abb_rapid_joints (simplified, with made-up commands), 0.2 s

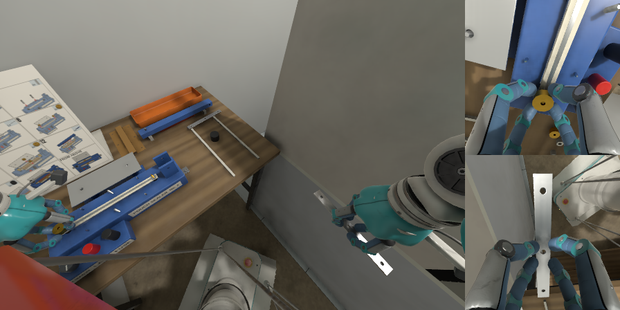R joints -6 -2 -21 113 -5 -108 -77, 281 -173 126, 0 -1 -100, -8 100 -1, 20, tips 0 -14 122, 19 0 123, 0 19 123, -16 0 123. L joints -39 -6 24 123 13 -89 87, 71 413 74, -2 -1 -100, 52 -85 -1, 23, tips 0 18 123, 19 0 123, 0 -19 123, -19 0 123. Torso joints 651. Base. Head 20 55. Camera 143 25 454, 54 20 -82, 34 -94 0
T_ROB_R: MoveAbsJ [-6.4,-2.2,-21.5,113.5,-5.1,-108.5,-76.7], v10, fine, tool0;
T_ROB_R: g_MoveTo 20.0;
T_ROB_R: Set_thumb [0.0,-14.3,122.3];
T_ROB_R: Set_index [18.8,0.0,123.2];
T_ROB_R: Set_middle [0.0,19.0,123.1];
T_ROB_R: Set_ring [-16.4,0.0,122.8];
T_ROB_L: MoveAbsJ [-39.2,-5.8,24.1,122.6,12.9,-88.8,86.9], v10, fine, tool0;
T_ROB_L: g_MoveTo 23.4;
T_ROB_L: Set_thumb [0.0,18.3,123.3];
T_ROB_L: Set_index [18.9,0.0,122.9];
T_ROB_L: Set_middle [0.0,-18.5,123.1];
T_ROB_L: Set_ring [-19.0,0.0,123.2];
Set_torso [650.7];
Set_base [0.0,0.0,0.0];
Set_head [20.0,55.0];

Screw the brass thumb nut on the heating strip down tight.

T_ROB_R: g_MoveTo 4.6;
T_ROB_R: Set_thumb [0.0,-6.6,118.2];
T_ROB_R: Set_index [6.0,0.0,116.9];
T_ROB_R: Set_middle [0.0,6.0,116.8];
T_ROB_R: Set_ring [-3.8,0.0,116.4];
T_ROB_L: MoveAbsJ [-39.2,-5.8,24.1,122.7,12.9,-89.1,87.0], v10, fine, tool0;
T_ROB_L: g_MoveTo 21.5;
T_ROB_L: Set_thumb [0.0,18.6,123.6];
T_ROB_L: Set_index [15.4,0.0,122.9];
T_ROB_L: Set_middle [0.0,-17.9,122.4];
T_ROB_L: Set_ring [-18.3,0.0,122.5];
